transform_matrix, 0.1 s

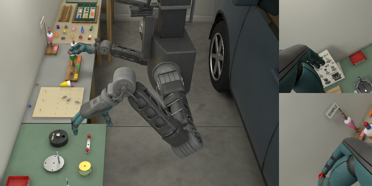R 497 -454 206, 89 41 -20, 40 -91 -9, 1, tips 15 36 124, 16 60 125, 7 44 66, -10 42 58. L 382 529 552, 0 0 -100, -100 0 0, 96, tips 15 12 123, 21 -106 124, 4 -106 125, -13 -107 122. Base. Camera 375 1339 1389, -14 -75 -65, -99 15 4
right matrix: 0.217 0.399 0.891 0.497 0.004 -0.913 0.408 -0.454 0.976 -0.085 -0.200 0.206; gripper: 0.001; thumb: 0.015 0.036 0.124; index: 0.016 0.060 0.125; middle: 0.007 0.044 0.066; ring: -0.010 0.042 0.058
left matrix: -0.001 -1.000 0.000 0.382 -1.000 0.001 0.001 0.529 -0.001 0.000 -1.000 0.552; gripper: 0.096; thumb: 0.015 0.012 0.123; index: 0.021 -0.106 0.124; middle: 0.004 -0.106 0.125; ring: -0.013 -0.107 0.122
base: 0.000 0.000 0.000

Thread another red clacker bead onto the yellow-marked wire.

right matrix: 0.218 0.398 0.891 0.497 0.008 -0.914 0.407 -0.454 0.976 -0.082 -0.202 0.201; gripper: 0.000; thumb: 0.016 0.042 0.123; index: 0.017 0.054 0.124
left matrix: -0.001 -1.000 0.000 0.382 -1.000 0.001 0.000 0.529 0.000 0.000 -1.000 0.551
